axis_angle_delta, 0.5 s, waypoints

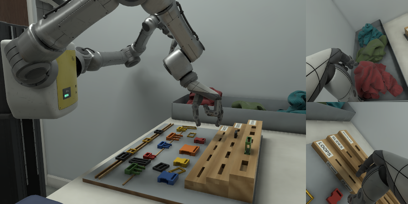R 653 -133 89, 0 -14 -99, 99 -16 3, 30, tips 13 19 134, 16 83 136, 7 47 80, -10 43 71. L 591 326 294, 0 0 -100, -100 0 0, 104, tips 9 10 133, 25 -112 135, 6 -113 135, -11 -113 131. Base. Camera 490 -987 329, -3 98 -19, 100 3 0

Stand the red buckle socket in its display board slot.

right position: -2.4 1.2 -2.1; rotation: -0.45 -0.12 0.89 49.6; gripper: 3.0; thumb: 0.0 0.0 0.0; index: 0.0 0.0 0.0; middle: 0.0 0.0 0.0; ring: 0.0 0.0 0.0
left position: 0.0 0.0 0.0; rotation: 0.99 -0.09 0.06 0.1
